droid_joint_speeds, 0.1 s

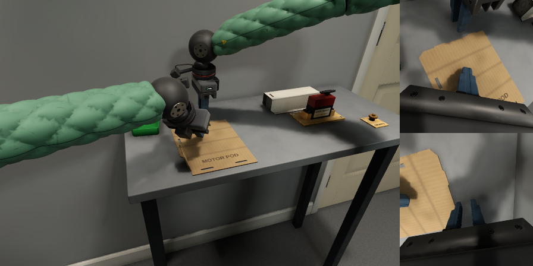R joints 123 14 -128 86 -55 66 -31, 848 23 26, 3 2 -100, 100 -8 3, 20. L joints 107 49 -103 121 81 -48 -145, 734 76 27, 41 -48 -77, -69 -72 8, 0. Torso joints 446. Camera 182 276 404, 79 -29 -54, -35 -94 -2

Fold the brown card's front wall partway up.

[-0.02, 0.02, 0.03, 0.00, -0.03, 0.02, 0.01, 0.82, 0.02, -0.02, -0.01, -0.02, 0.08, -0.03, -0.23, 1.00, 0.001]
